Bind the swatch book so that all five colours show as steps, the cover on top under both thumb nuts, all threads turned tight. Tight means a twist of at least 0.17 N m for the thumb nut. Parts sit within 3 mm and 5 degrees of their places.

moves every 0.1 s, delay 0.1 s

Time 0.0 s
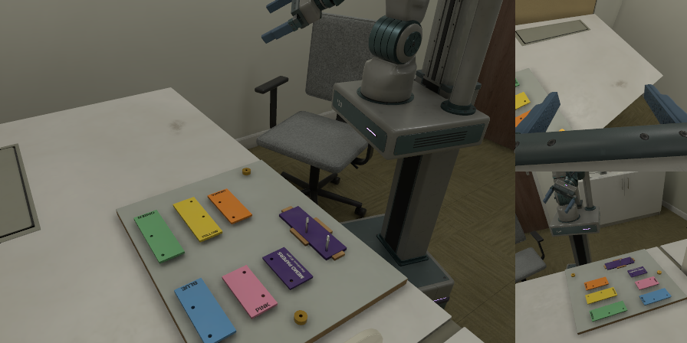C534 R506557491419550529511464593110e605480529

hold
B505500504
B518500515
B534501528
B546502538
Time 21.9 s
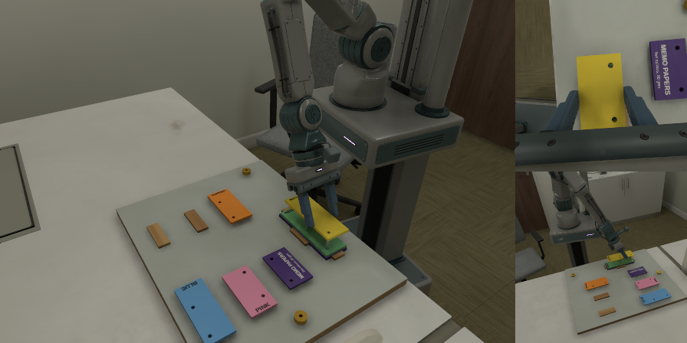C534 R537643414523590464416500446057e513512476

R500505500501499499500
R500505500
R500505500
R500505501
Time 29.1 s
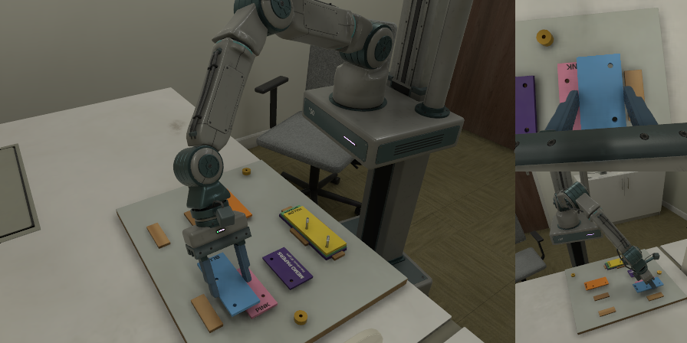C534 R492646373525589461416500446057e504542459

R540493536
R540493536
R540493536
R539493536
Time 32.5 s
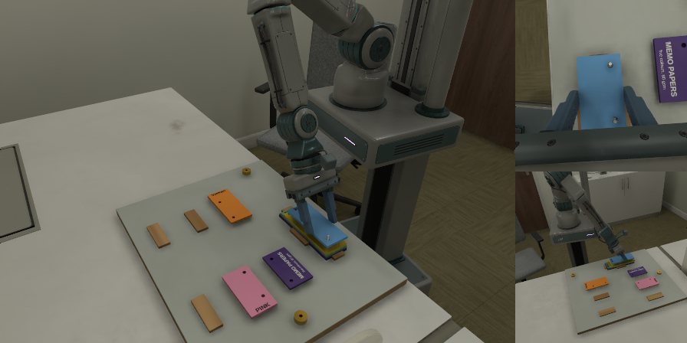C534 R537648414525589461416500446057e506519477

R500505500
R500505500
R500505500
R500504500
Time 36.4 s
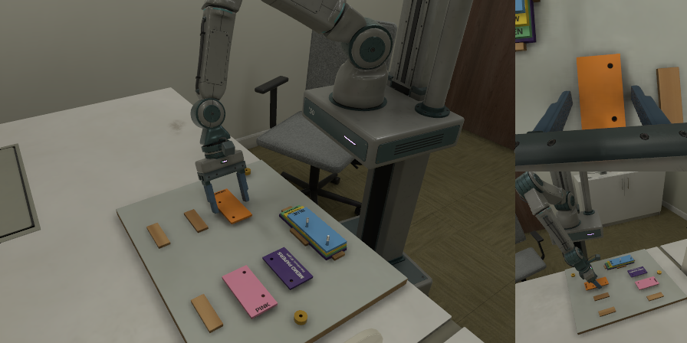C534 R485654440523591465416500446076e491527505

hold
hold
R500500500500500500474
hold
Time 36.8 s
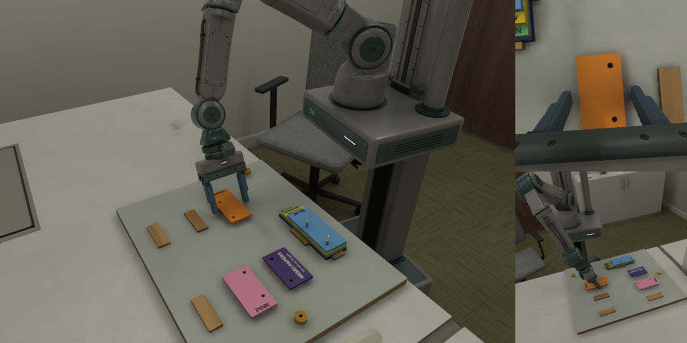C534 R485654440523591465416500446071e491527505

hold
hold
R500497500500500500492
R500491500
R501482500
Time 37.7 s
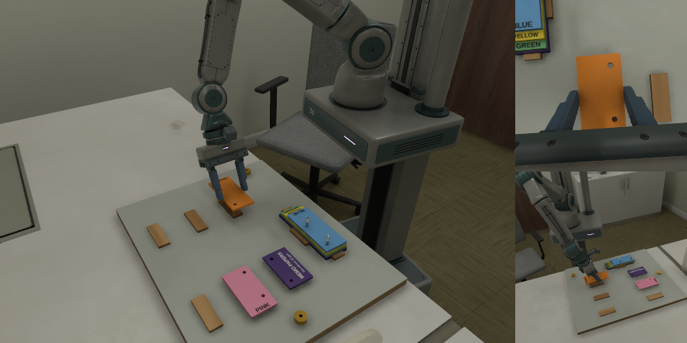C534 R488643439523591465416500446057e496519506

R542492477
R548497475
R551499474
R551499474
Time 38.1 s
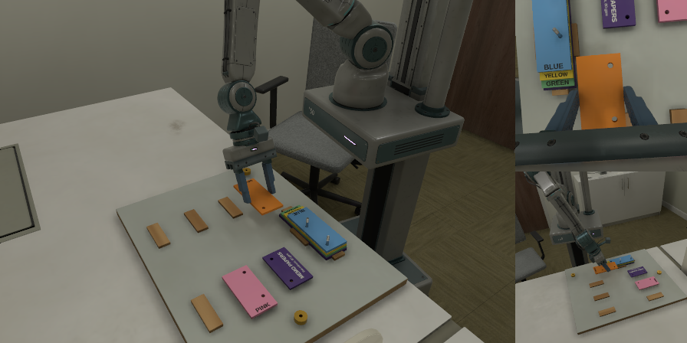C534 R506640430523591466416500446057e503513498

R551499474
R549500475
R547500476499500500500
R539501480
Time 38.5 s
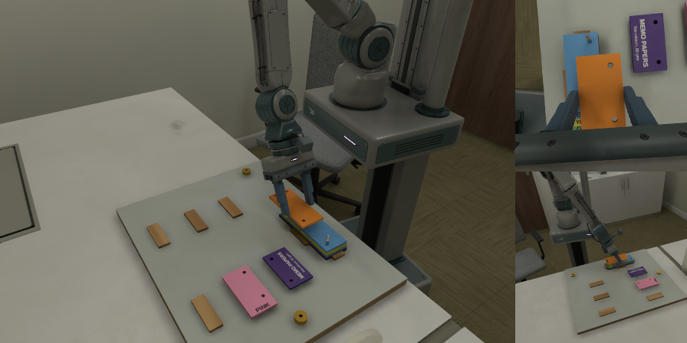C534 R527640419522591466416500446057e510510485

R528504486
R516506492
R506506497
R500504500
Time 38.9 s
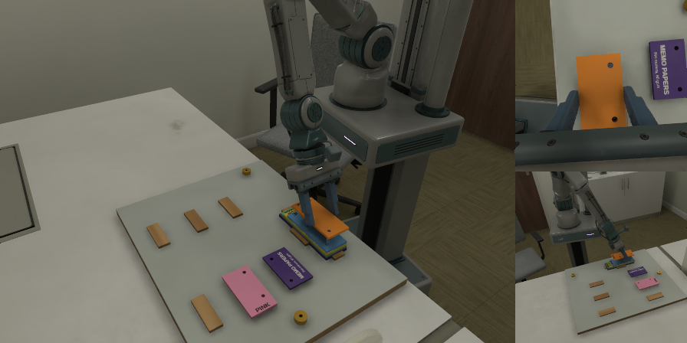C534 R538642414522591465416500446057e515511476

hold
R500500500
hold
hold
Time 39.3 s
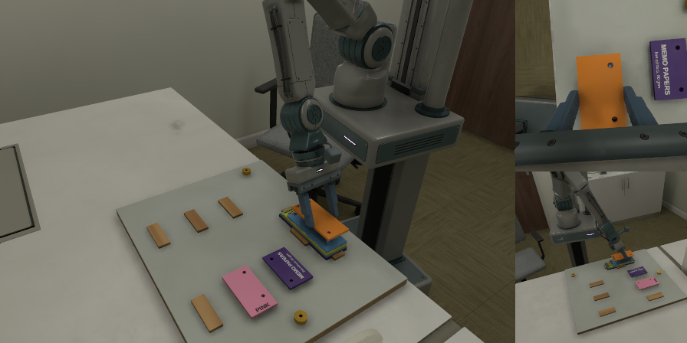C534 R537642414522591465416500446057e514512475

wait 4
R500501501501500499500
R500503501
R500505500
R500505500
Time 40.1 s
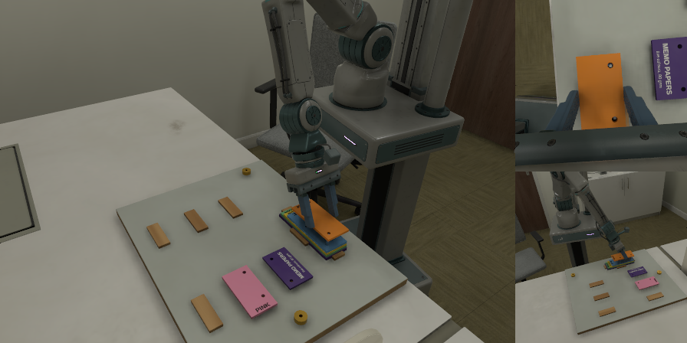C534 R537643414523591466416501446057e514512475

R500505500
R500505500
R500505500
R500505500
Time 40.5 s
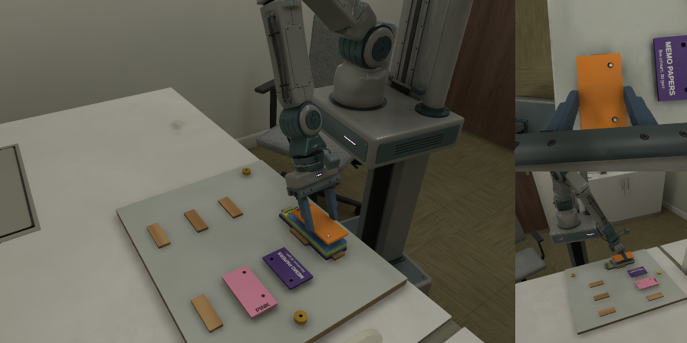C534 R537646414523591466416501446057e513514474

R500505500
R500500500
hold
hold
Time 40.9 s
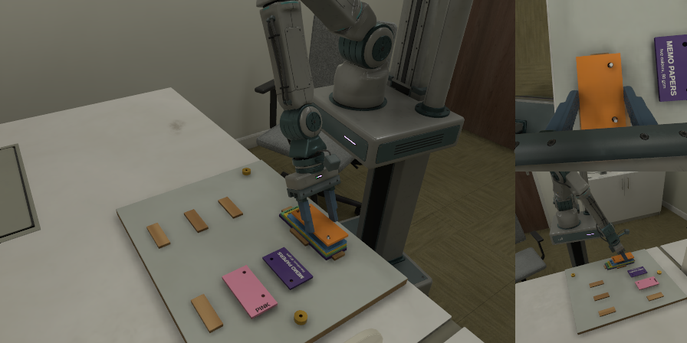C534 R537646414523591466416501446057e512515473

hold
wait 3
R500499500
R499498500
hold
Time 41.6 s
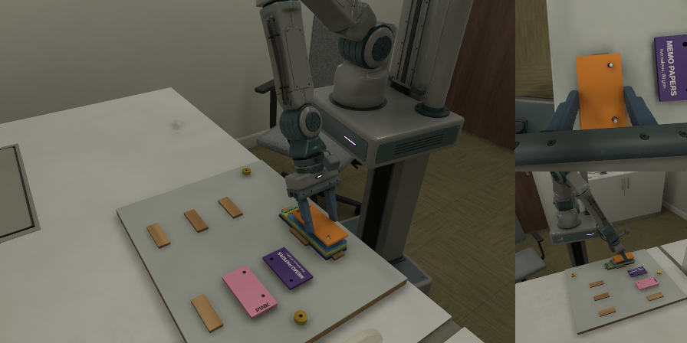C534 R537646414523591466416501446057e512515473

R500501500
R500504500
R500505500
R500504500
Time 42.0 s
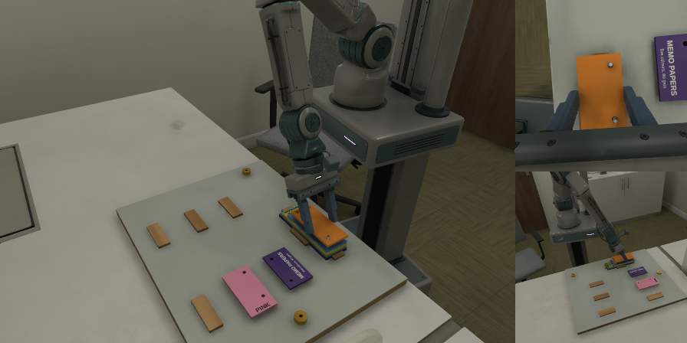C534 R537647414523591466416501446057e512515473

R500504501
R500504501
R500505500
hold
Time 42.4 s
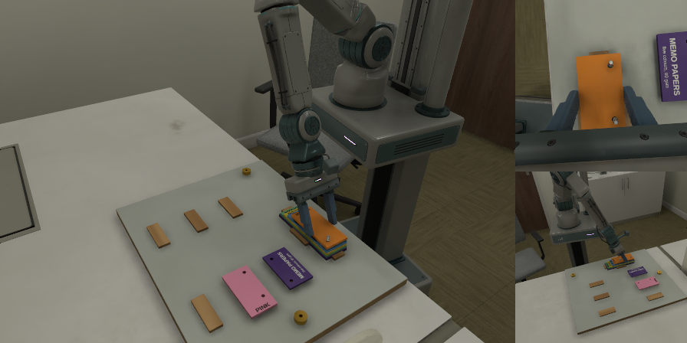C534 R537649414523591466416501446057e511517472

R500501500
hold
hold
R500500500500500500519
hold
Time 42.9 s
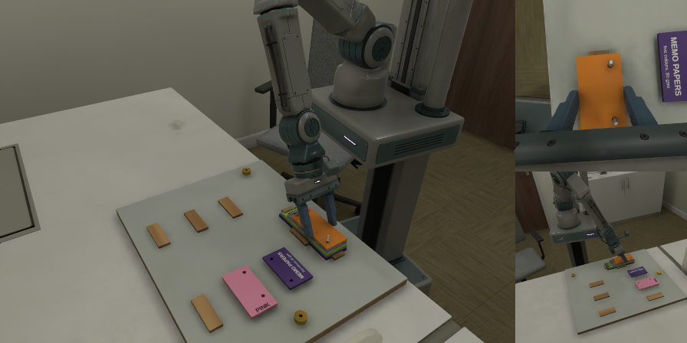C534 R537650414523591466416501446057e510517472

hold
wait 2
R500496500
R500491500
R500483500500499501500
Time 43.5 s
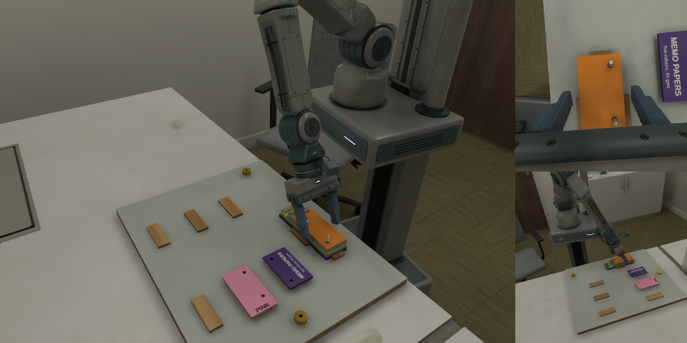C534 R537649414523591466416501446076e511517472

R500474500499498501500
R496473496498492505500
R491479492497484511500
R487490486497474517500
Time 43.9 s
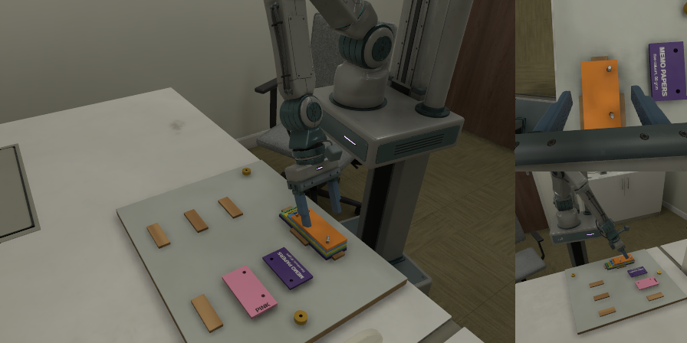C534 R536640413522591466419498442076e516509476

R482499481496465522500
R479504479497459525500
R478505479499457526500
R479505479502456525500
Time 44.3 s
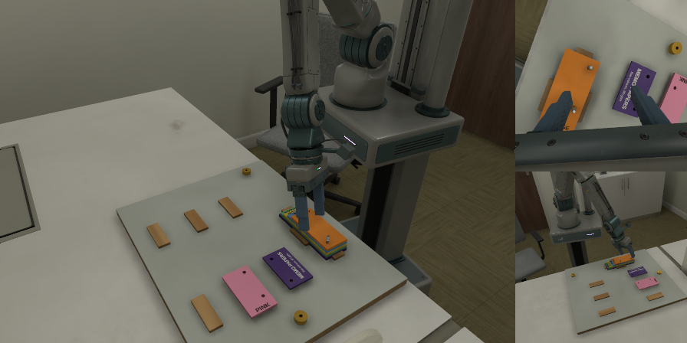C534 R529638406510594468459475412076e526506469

R478505479504456523500
R478506480507456521500
R479506480510456520500e505515480
R479505481514456518500
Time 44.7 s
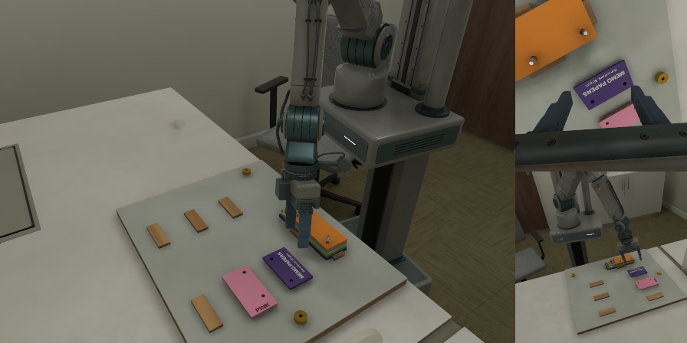C534 R520641397496597475529478407076e533510458

R479505481517456515500
R479506482519456511500
R479506483521456508500
R480505483523456505500
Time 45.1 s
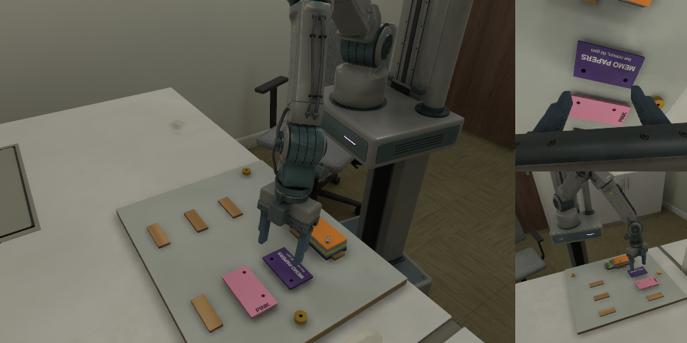C534 R511643389486599492583507444076e529519452

R481505483525457502500
R481505484527458499500
R481504485528459496500
R484505487525465495500
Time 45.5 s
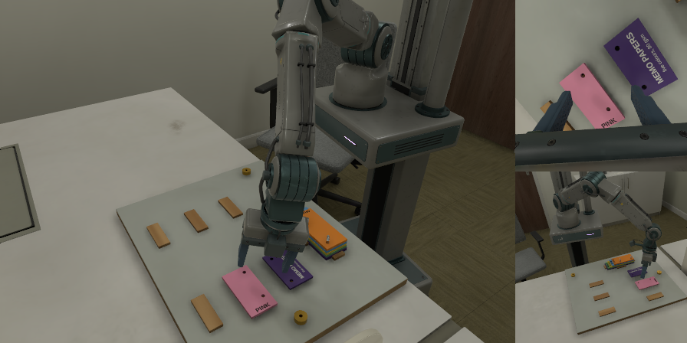C534 R503645382481597517598518509076e524537443

R487507490520472495500
R491508494513482496500
R495507497507491498500
R499504499
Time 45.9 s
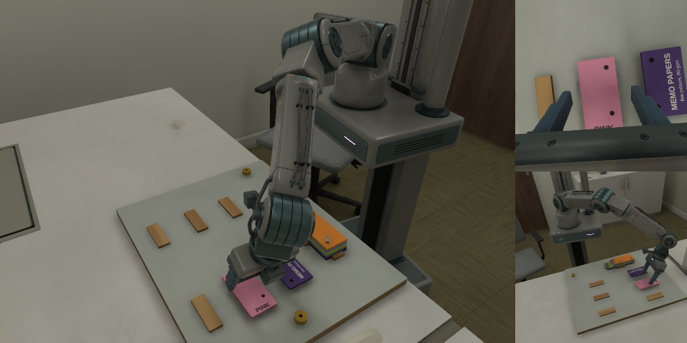C534 R497648378477590536586501551076e527557434

R500501499500499500500
hold
hold
R500500501
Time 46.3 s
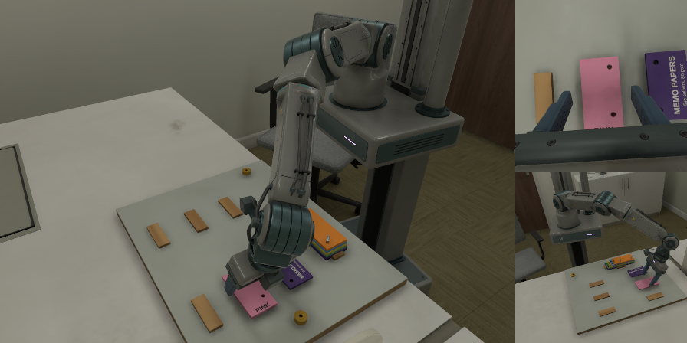C534 R497649377477590537584499554076e527559433

hold
R500500500
hold
hold
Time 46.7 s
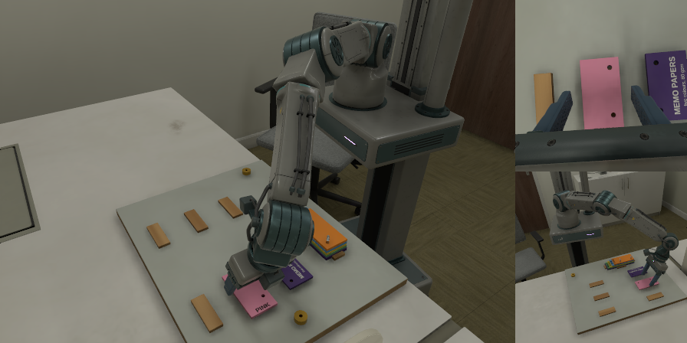C534 R497649377477590537584500554076e527559434

R500503501
R500507501
R499511501
R499512500
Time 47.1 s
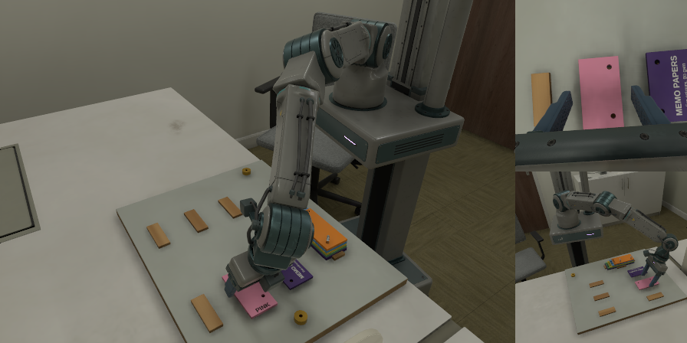C534 R497651377477590537584500554076e527560433

R500510500
R500506500
R500502501
R500501501
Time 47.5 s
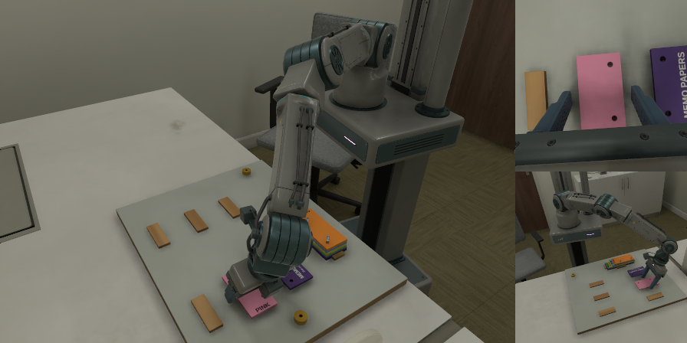C534 R497655377477590537584500554076e527563433

hold
hold
R500500500500500500474
hold
hold
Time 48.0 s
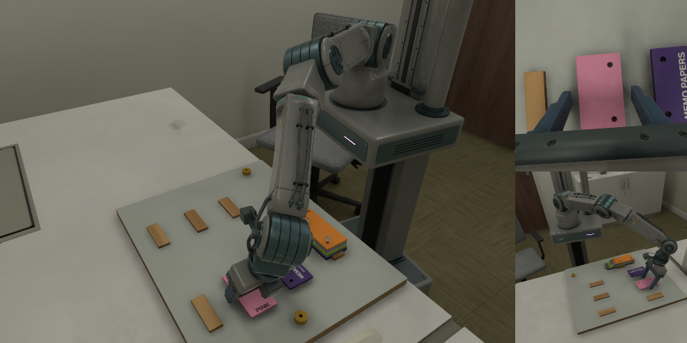C534 R497655377477590537584500554071e527563433

hold
hold
R500496500500501500492
R501490501499502500500
R504483503494507502500
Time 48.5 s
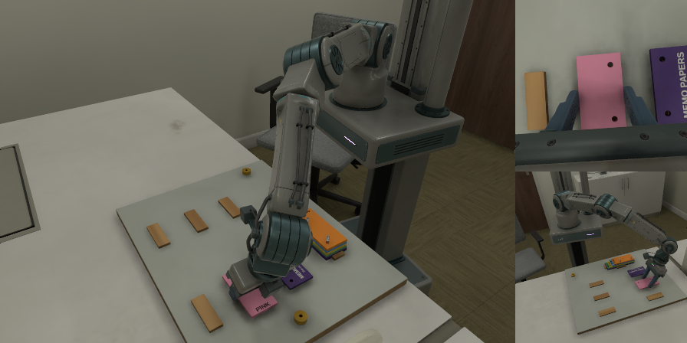C534 R497654377477590537585500553057e527563433

R507477507488515504500
R512473511481525505500
R516474514475535505500e492435531
R519476516472541504500e498436534
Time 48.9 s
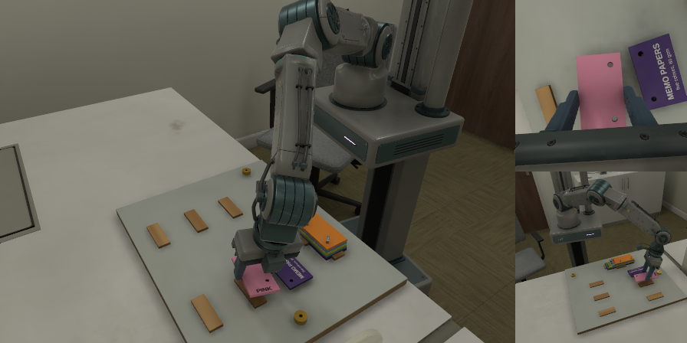C534 R501645381479595524595514527057e525545439

R520478517472544501500
R521481518473545497500
R522483519475546494500
R522486519478547490500
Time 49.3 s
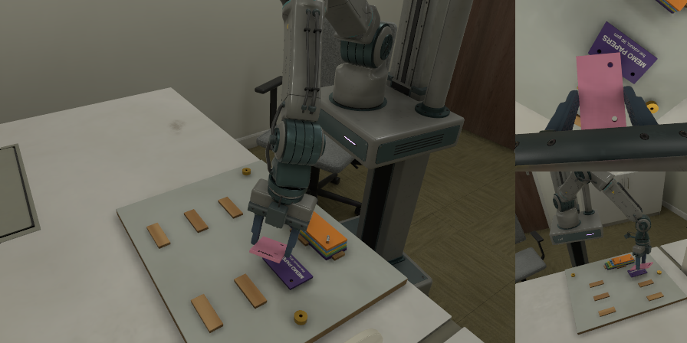C534 R509636388484599496590513458057e527520452

R522489519480547487500
R521493520483547484500
R522496520485546481500
R522501520489546478500
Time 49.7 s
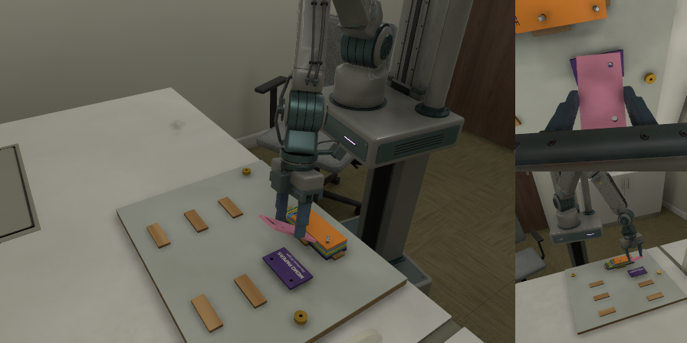C534 R518632396494597476541481411057e534506462

R522505521492546476500
R522508522496545474500
R523510522499544472500
R522513522502542472500
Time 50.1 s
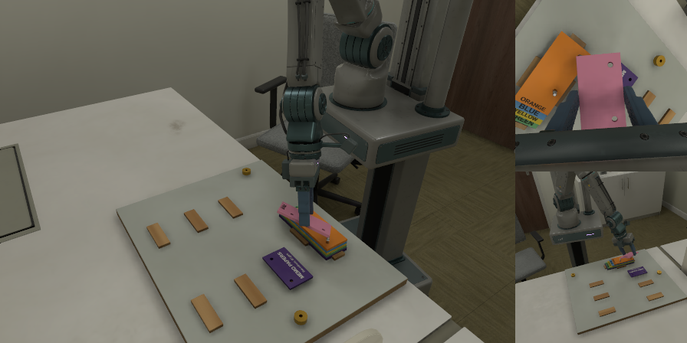C534 R528634405508594466468470410057e529503470

R521515521504540473500
R518515517504532477500
R512514512503522484500
R506511506502512491500
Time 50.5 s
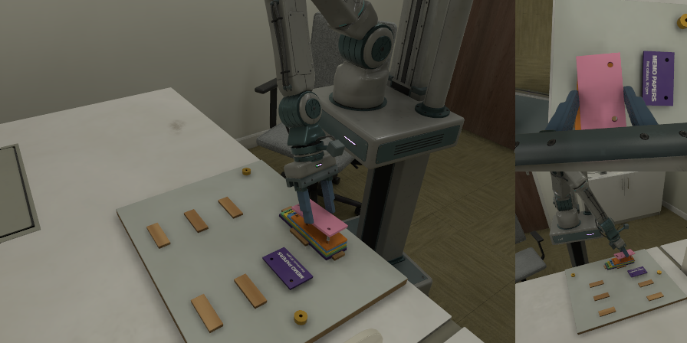C534 R536640413522590463420495440057e516509477

R503507502501505496500
R501504500
hold
hold
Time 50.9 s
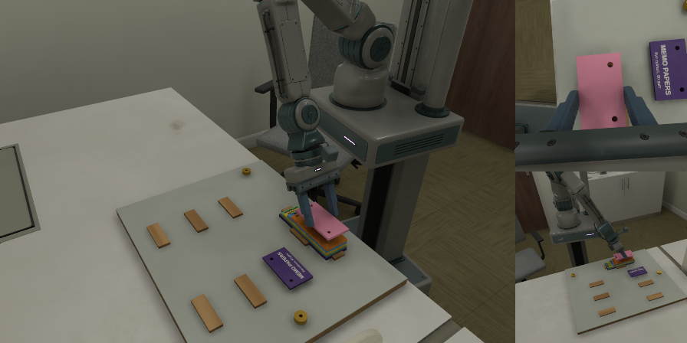C534 R537643414524589462416501446057e511513478

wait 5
R500501500
R500502500501500499500
R500503500
R500504500
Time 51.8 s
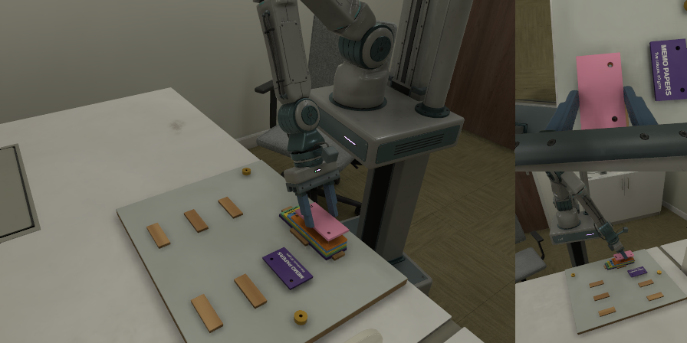C534 R537643414525590463416501446057e511514477

R500505501
R500505501
R500505500
R500504500
